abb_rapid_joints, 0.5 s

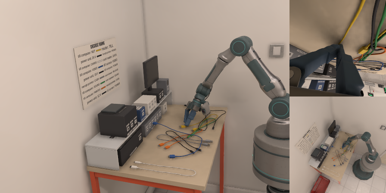R joints 7 30 117 67 35 -120, 583 63 842, 32 49 -81, -83 56 0, 0. Torso joints 79. Base. Camera 8 1621 1594, 46 -83 -31, -88 -46 -8
MoveAbsJ [7.0,29.8,117.1,66.8,34.7,-120.5], vmax, fine, tool0;
g_MoveTo 0.0;
Set_torso [78.6];
Set_base [0.0,0.0,0.0];

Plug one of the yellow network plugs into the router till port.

MoveAbsJ [7.2,28.4,110.6,51.9,43.9,-111.7], vmax, fine, tool0;
g_MoveTo 33.0;
